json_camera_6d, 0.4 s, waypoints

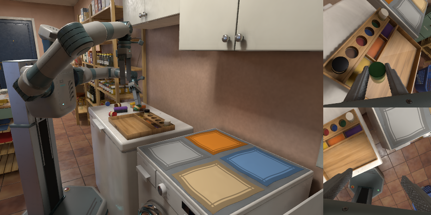R -189 -145 1111, 0 96 27, -6 27 -96, 128. L -170 -19 1531, 24 90 -37, -31 -29 -91, 41. Base. Camera 505, 0 -96 -27
{"right": {"position": [-0.189, -0.145, 1.111], "rotation": [0.998, 0.019, -0.059, -0.062, 0.265, -0.962], "gripper": 0.128}, "left": {"position": [-0.170, -0.019, 1.531], "rotation": [0.922, -0.329, -0.206, -0.306, -0.290, -0.907], "gripper": 0.041}, "base": [0.000, 0.000, 0.000]}

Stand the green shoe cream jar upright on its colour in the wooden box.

{"right": {"position": [-0.190, -0.146, 1.111], "rotation": [0.998, 0.018, -0.059, -0.062, 0.267, -0.962], "gripper": 0.128}, "left": {"position": [-0.045, 0.001, 1.429], "rotation": [0.606, -0.551, -0.574, -0.680, 0.016, -0.733], "gripper": 0.037}, "base": [0.000, 0.000, 0.000]}
